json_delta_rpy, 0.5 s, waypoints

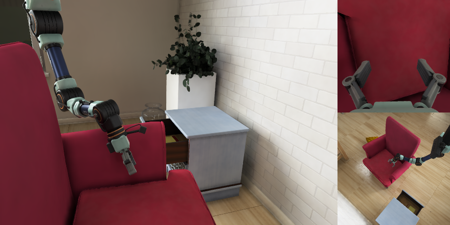R 290 -498 570, 33 -32 -89, -14 -95 29, 96. Base. Camera 179 -1278 1071, 28 90 -34, 96 -29 1

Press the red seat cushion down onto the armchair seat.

{"arm": {"position": {"x": 3.7, "y": -20.6, "z": 119.7}, "rotation": {"roll": -15.5, "pitch": -9.2, "yaw": 1.2}}}
